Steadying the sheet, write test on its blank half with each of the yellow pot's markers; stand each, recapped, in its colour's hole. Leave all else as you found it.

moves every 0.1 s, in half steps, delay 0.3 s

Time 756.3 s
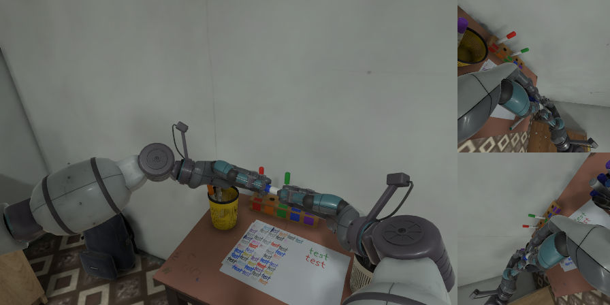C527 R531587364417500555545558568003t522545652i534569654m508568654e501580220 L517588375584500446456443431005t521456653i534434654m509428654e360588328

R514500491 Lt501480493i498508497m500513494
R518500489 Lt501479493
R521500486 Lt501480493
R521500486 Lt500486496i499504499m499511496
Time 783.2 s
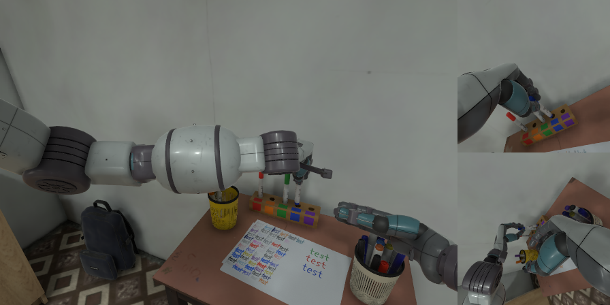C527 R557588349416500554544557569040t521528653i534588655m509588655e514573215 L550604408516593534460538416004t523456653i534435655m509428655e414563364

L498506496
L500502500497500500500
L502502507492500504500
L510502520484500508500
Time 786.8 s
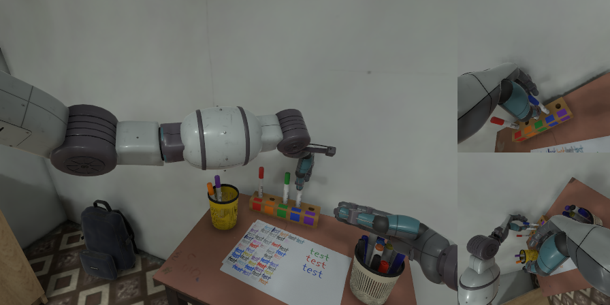C527 R557588349416500554544557569040t521528653i534588655m509588655e514573215 L554614419504600506457507410030t522467653i534417654m509416654e428553366

L502500501
L500500503
hold
L499494502
L500484500
L497464500
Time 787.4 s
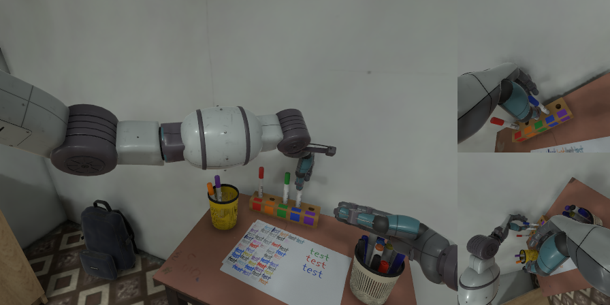C527 R557588349416500554544557569040t521528653i534588655m509588655e514573215 L554614419504600506457507410030t521467653i534417655m509416654e428553366

L492448501500498500500e488494519
L470442503497492500500e472500524
L445450506494488501500
L418462508490482500500
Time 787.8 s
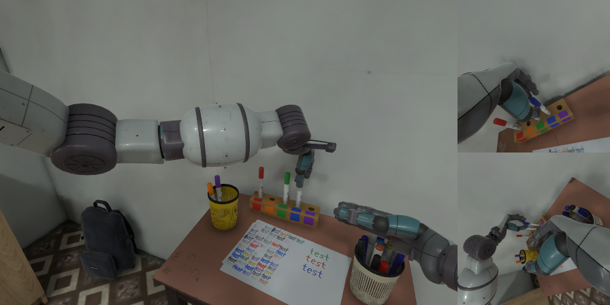C527 R557588349416500554544557569040t521528653i534588655m509588655e514573215 L554611419504600506457507410030t521467653i534417655m509416654e427553367

L400472509490476500500
L391480508489474502500
L392480506489474502500e429524511
L393478509489474502500e429520511
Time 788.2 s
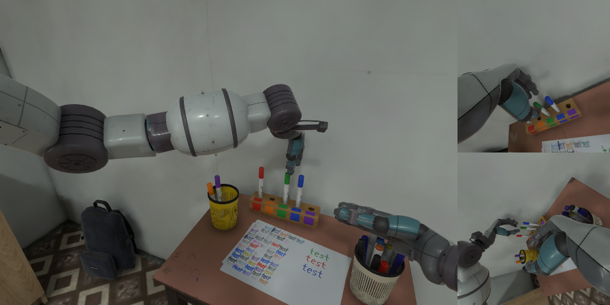C527 R557588349416500554544557569040t521528653i534588655m509588655e514573215 L544599420504600504465505406030t521467653i534417655m509416654e418555372

L392480510489474502500e432520506
L391488508489474502500e432520501
L391494508489474502500e433518499
L394502507489474502500
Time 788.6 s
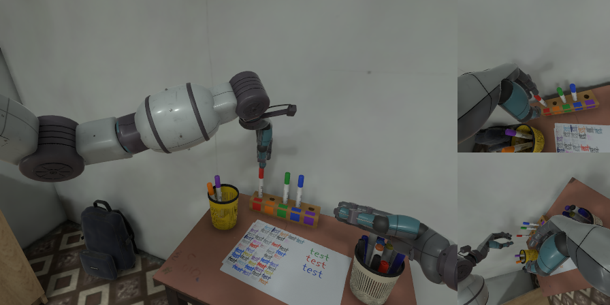C527 R557588349416500554544557569040t521528653i534588655m509588655e514573215 L521594421505600497483498401030t521467653i534417655m509417654e402561374

L401512508490476503500
L425514506492482504500
L451510505495488504500
L476506502496494502500
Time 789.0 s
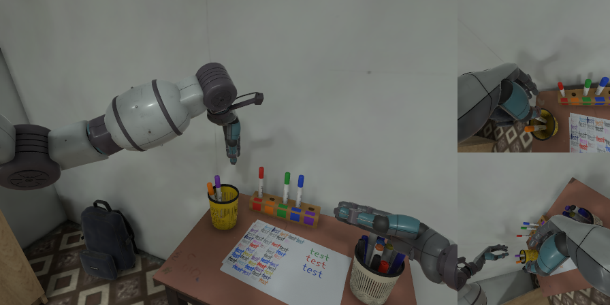C527 R557588349416500554544557569040t521528653i534588655m509588655e514572215 L498592422507599491502491400030t521467653i534417655m509417654e387566373

hold
hold
hold
L500504500500506500500
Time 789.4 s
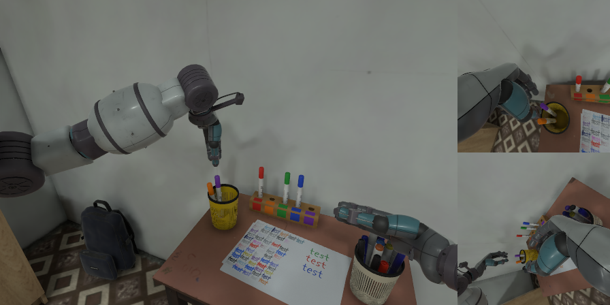C527 R557588349416500554544557569040t521528653i534588655m509588655e514573215 L487594423508599488512487402030t521467653i534417655m509417654e379568371

L500506500501516498500
L499508502502526497500
L500510503504532495500e458492516
L500512500502534494500
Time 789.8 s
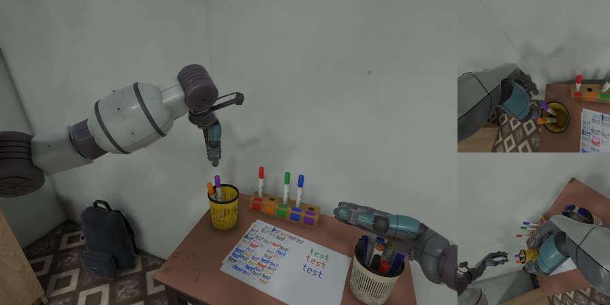C527 R557588349416500554544557569040t521528653i534588655m509588655e514573215 L487594423507599487510487401030t521467653i534417655m509417654e379568371

L499514502501536496500
L499514502501536496500
L499512502502536494500
L499512502502536494500
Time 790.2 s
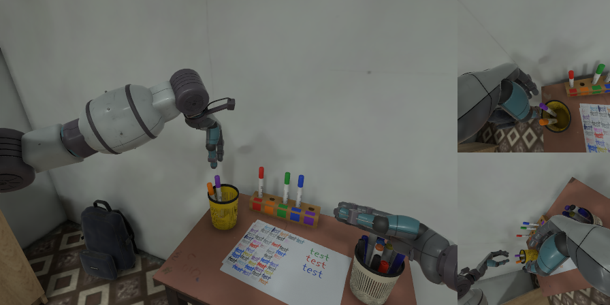C527 R557588349416500554544557569040t521528653i534588655m509588655e514573215 L487596423507599488488489401030t521467653i534417655m509417654e372567374

L500512503502536494500
L500512503502536494500
L500514500502536494500
L499514502502536494500
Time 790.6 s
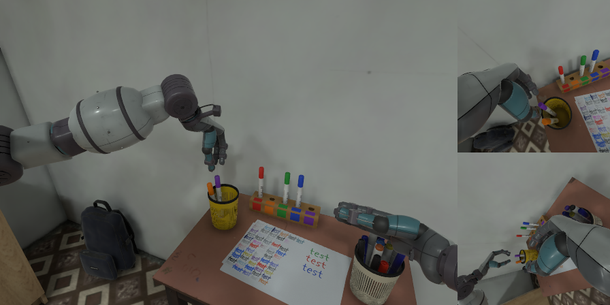C527 R557588349416500554544557569040t521528653i534588655m509588655e514573215 L487599423506599488462491408030t521467653i534417655m509417654e364565376

L500514500500536493500
L499512502500536493500
L499512502502536494500
L500512503502536494500
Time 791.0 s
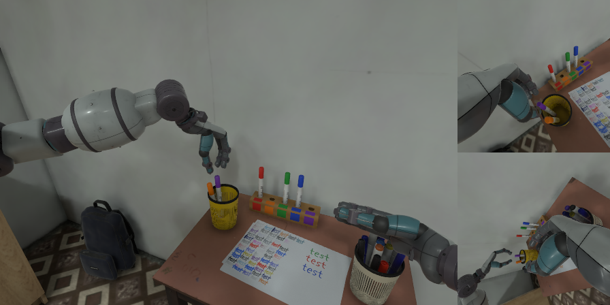C527 R557588349416500554544557569040t521528653i534588655m509588655e514573215 L487602423506599488439494421030t521467653i534417655m509417654e357562379

L502514501501536496500
L500520500501530496500
L500526500500520497500
L502532497500510497500e499498502
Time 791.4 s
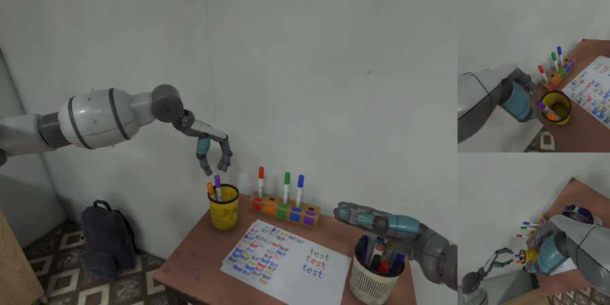C527 R557588349416500554544557569040t521528653i534588655m509588655e514573215 L487604424507599488420498440030t521467653i534417655m509417654e353558382

L504536495
L501532496
L501526496
L501512498500500500500
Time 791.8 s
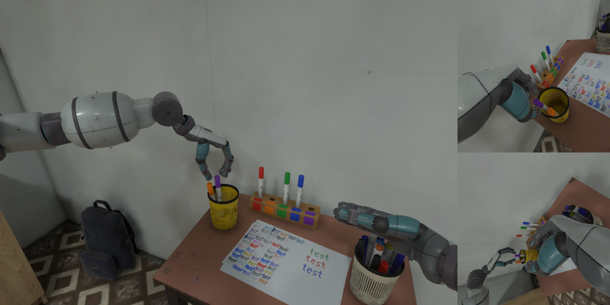C527 R557588349416500554544557569040t521528653i534588655m509588655e514573215 L487609423506599488411500453030t521467653i534417655m509417654e352556384

hold
L500500500
hold
Lt500499500i500503500m500502500
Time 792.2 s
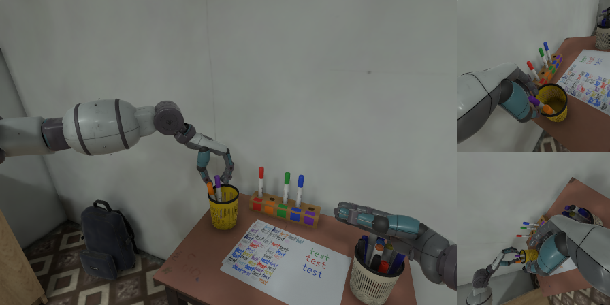C527 R557588349416500554544557569040t521528653i534588655m509588655e514573215 L488615423507599488411500454030t521467653i534417655m509417654e352558383

Lt500496500i500506500m500505500
Li500506500
Lt500496500i500506500m500505500
Lt500497500i500506500m500505500
Lt500497500i500506500m500505500
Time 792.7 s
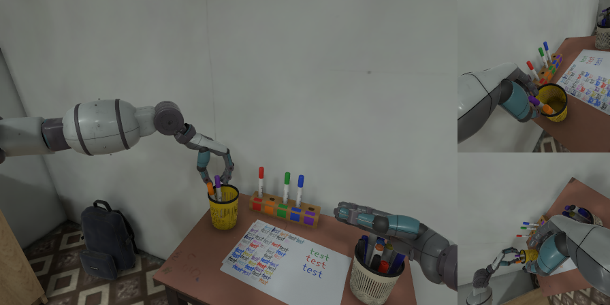C527 R557588349416500554544557569040t521528653i534588655m509588655e514573215 L488615423507599488411500454027t521466653i534419655m509418654e352558383

Lt500496500i500506499m500505500
Lt500496500i500507499m500505500
Lt500496500i500506500m500505500
Lt500501500i499500500m500505500
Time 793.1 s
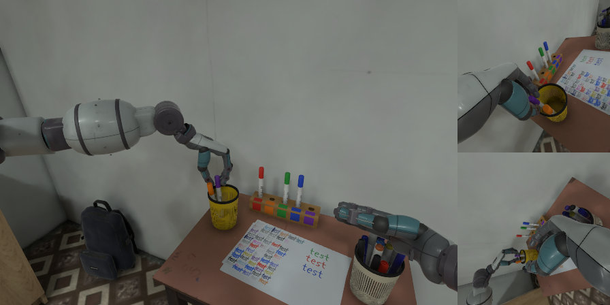C527 R557588349416500554544557569040t521528653i534588655m509588655e514573215 L488615423507599488411500454016t522462653i534427655m509425655e352558383

Lm500505500
Lt500498500i499503499m500501500
Lt501491498i499507499m500501499
Lt501486497i499508498m500502498
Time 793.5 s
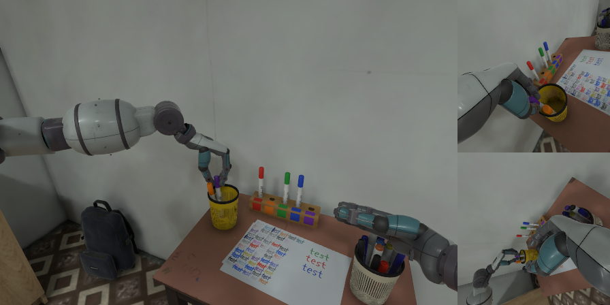C527 R557588349416500554544557569040t521528653i534588655m509588655e514573215 L488615423507599488411500454009t521460653i534431655m509431655e352558383

Lt501488497
L500496500t501488497i499507498m499504498
L500488500
L500472500
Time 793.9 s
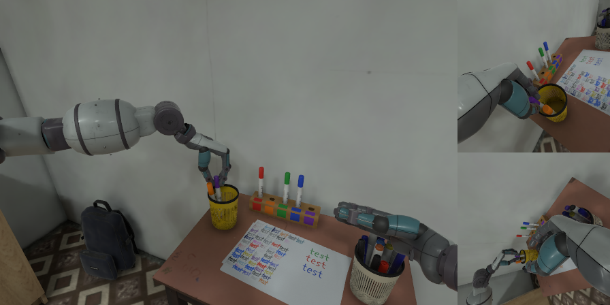C527 R557588349416500554544557569040t521528653i534588655m509588655e514573215 L488615423507599488411500454007t521459653i534432655m509432654e352558383

L499454502
L498432506
L497414508
L496402509i498508497
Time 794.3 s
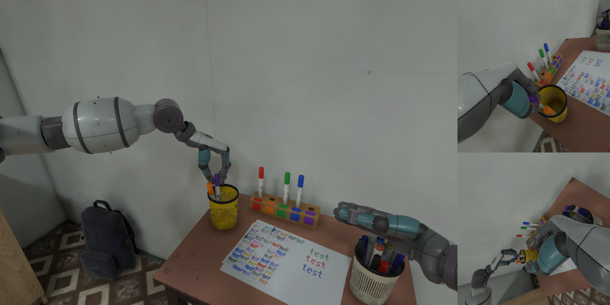C527 R557588349416500554544557569040t521528653i534588655m509588655e514573215 L488612423507599488411500454005t520458653i535432656m508432654e352557383

L495402506496498499500t503488497i498509497m500504498
L497404508490494497500t503486496i497510496m500505498
L495414506482492494500
L500432503476488492500
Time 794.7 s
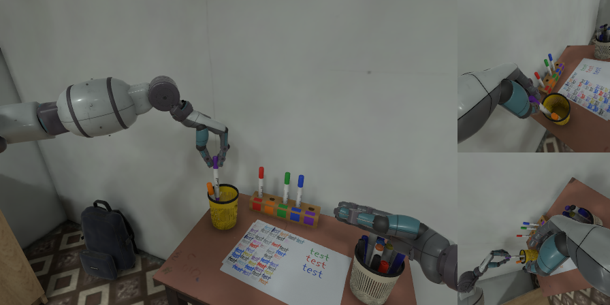C527 R557588349416500554544557569040t521528653i534588655m509588655e514573215 L487595424507599488411501453005t520458653i535432656m508432654e351552388

L507452498472484491500
L513476490470482490500
L517492485471482488500t503490497i498508497m500503499
L519502482471482488500
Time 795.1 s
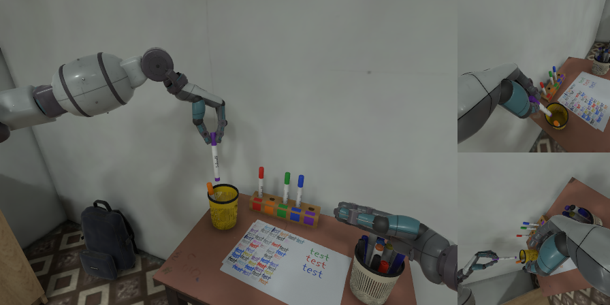C527 R557588349416500554544557569040t521528653i534588655m509588655e514573215 L487576425513597478415499448004t520458653i534433655m509433654e350548391

L521504483471482488500
L520508477470484487500
L518510476471482488500
L519512472471482488500
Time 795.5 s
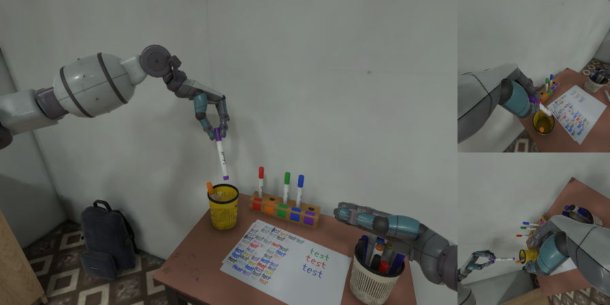C527 R557588349416500554544557569040t521528653i534588655m509588655e514573215 L490573421524588460422494438005t521458653i534432655m509433654e352552389

L519514472471482488500
L519516469471482488500e498532466
L520516467471482488500
L519518465471482488500
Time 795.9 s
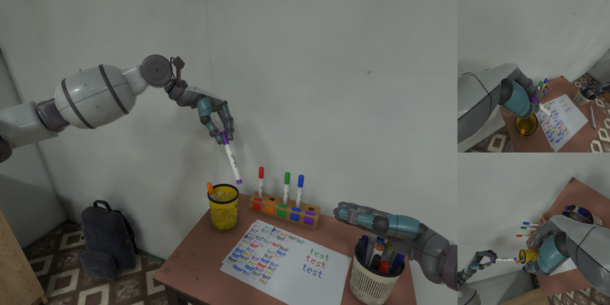C527 R557588349416500554544557569040t521528653i534588655m509588655e514573215 L495574416538575446430486430005t521458653i534432655m509433654e354558383

L519518462471482485500
L519520459473482487500
L520522455471482488500t503489497
L522522451471482488500t503490497
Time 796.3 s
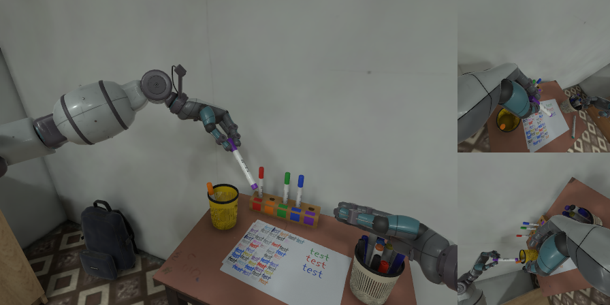C527 R557588349416500554544557569040t521528653i534588655m509588655e514573215 L500577408552559438438476426005t521458653i534432655m509433654e354565375

L522522451471482488500
L523522447471482488500
L524522445470482487500m500502499
L525522441470482487500t502489497i498509497
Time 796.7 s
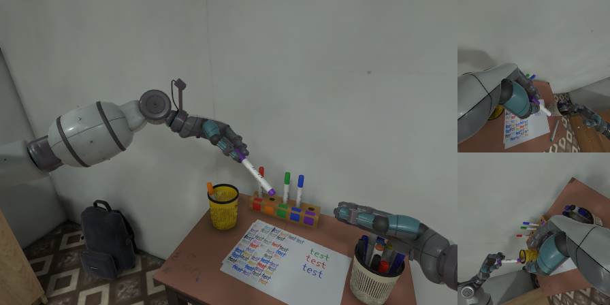C527 R557588349416500554544557569040t521528653i534588655m509588655e514573215 L505580399565540435445465424005t521458653i534432655m509433654e355574362

L526522439471482488500i498508497
L526522439473484489500i498509497
L524520445476484489500
L519516459480488493500t503490498i498508497
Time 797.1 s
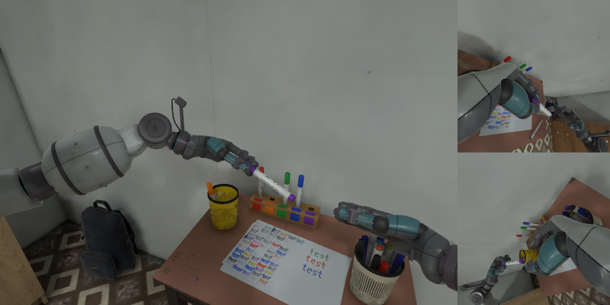C527 R557588349416500554544557569040t521528653i534588655m509588655e514573215 L511584388576519438451454426005t521458653i534432655m509433654e357582347

L512510471486492495500
L505504486
hold
L502498501498500499500
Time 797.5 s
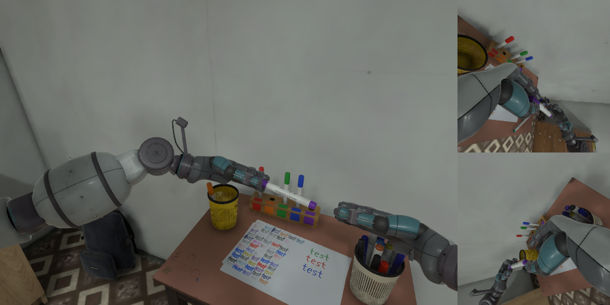C527 R557588349416500554544557569040t521528653i534588655m509588655e514573215 L516588377583503445455444430005t521458653i535433655m509433654e360588330

hold
L500500500
R497500500t500503500i500497500m500498500
R480500507500502503500t500506500i500495500m500495500
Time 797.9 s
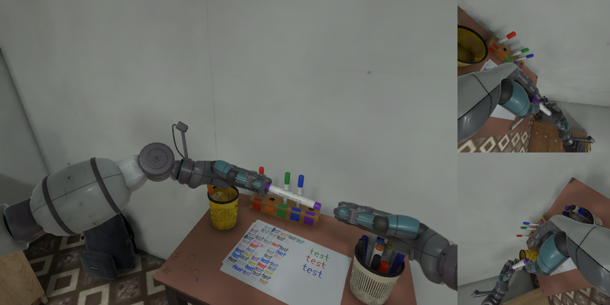C527 R557588349416500554544557569040t521528653i534588655m509588655e514573215 L517588375584500446456443431005t521458653i535433655m509433654e361589327

R458498518502504504500t500505499i500497499m500498499
R436498531502504504500t500501500i500498500m500499500
R424496543t500499500i500499500m500499500
R420498549500502503500t500505499i499496499m500497499
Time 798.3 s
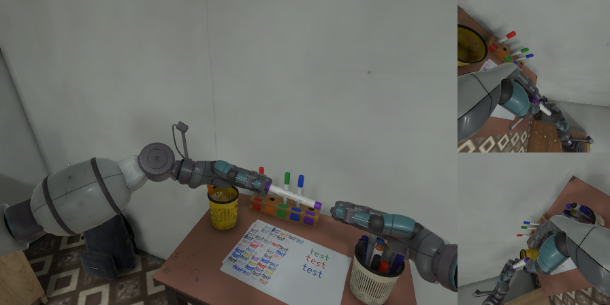C527 R554588350416499555544557569033t521531653i534584655m509585655e513573215 L517588375584500446456443431005t521458653i535433655m509433654e361589327

R424498550t500500501i500499500m500499500
R440496542t500501500i500499500m500499500
R457498530t500505499i500498500m500497500
R476500515t500501500i500499500m500500501
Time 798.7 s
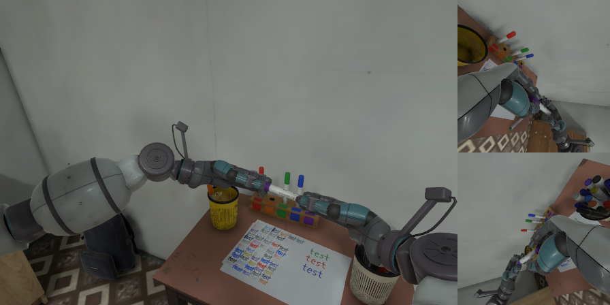C527 R538587359417497556544558568028t522534653i533582654m509583654e506577216 L517588375584500446456443431005t521458653i535433655m509433654e361589327

Rt500499500i500501500m500500501
Rm500501500
hold
hold
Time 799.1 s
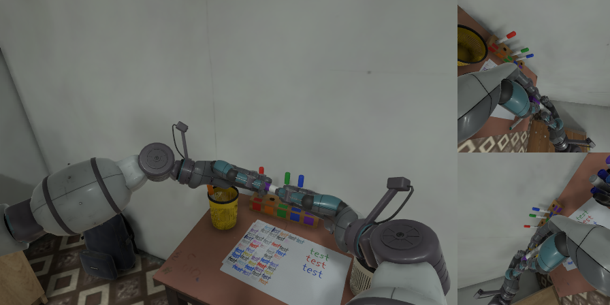C527 R530587365418497556544558568025t521536653i534581654m509582655e502580218 L517588375584500446456443431005t521458653i535433655m509433654e361589327

hold
Rt500503500i500497500m500497500
Rt500505500i500496500m500496500
Ri500496500m500496500
Rt500504500i500495500m500495500
Rt500503500i500495500m500496500
Rt500503500i500495500m500495500
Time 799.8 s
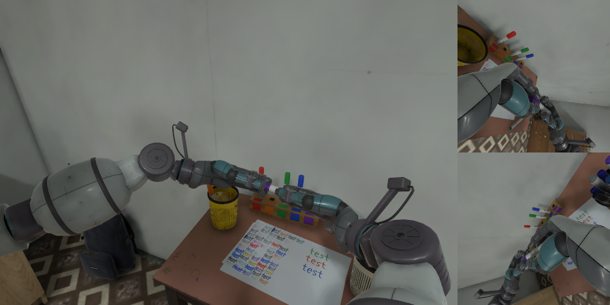C527 R530587365418496556544558568022t521537653i534579654m509580654e502580218 L517588375584500446456443431005t521458653i535433655m509433654e361589327

Rt500503500i500495500m500495500
Rt500503500i500495500m500495500
Rt500503500i500495500m500495500
Rt500501500i500495500m500495500
